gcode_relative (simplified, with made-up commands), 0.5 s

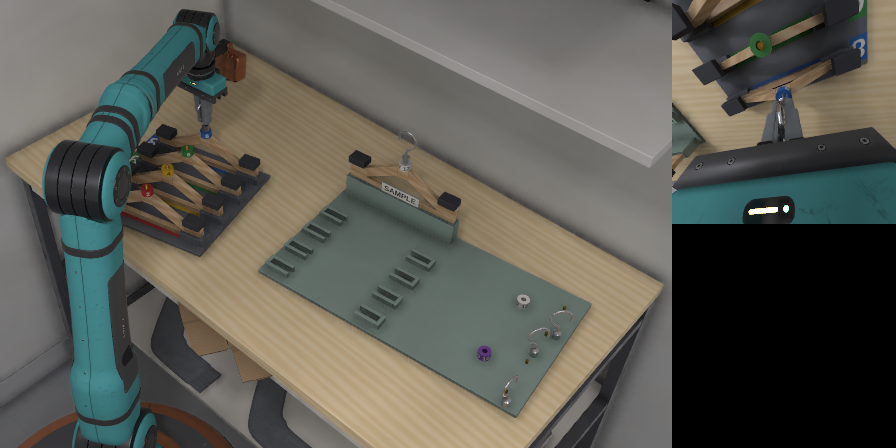R 692 182 148, 0 0 -100, 15 99 0, 4. Camera -612 -798 1376, 65 32 -69, 46 -89 3

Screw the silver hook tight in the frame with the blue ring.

G91 G1 X-0.3 Y0.7 Z-0.5 A0.3 B-0.1 C-22.2 S9.7
